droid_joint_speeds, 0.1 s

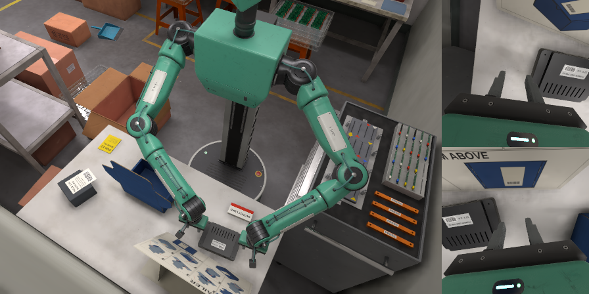R joints 65 2 -93 62 68 -75 60, 617 68 61, 2 -1 -100, 6 -100 1, 40. L joints 66 47 -95 86 74 -67 46, 599 320 62, 0 0 -100, 6 -100 0, 41. Torso joints 760. Base. Camera 955 277 1249, -53 -19 -82, -41 91 5

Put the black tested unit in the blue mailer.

[-0.18, -0.10, -0.03, -0.24, -0.11, 0.14, 0.05, 0.63, -0.17, -0.17, -0.03, -0.26, -0.10, 0.18, -0.16, 0.63, 0.001, 0.000, 0.000, 0.00]
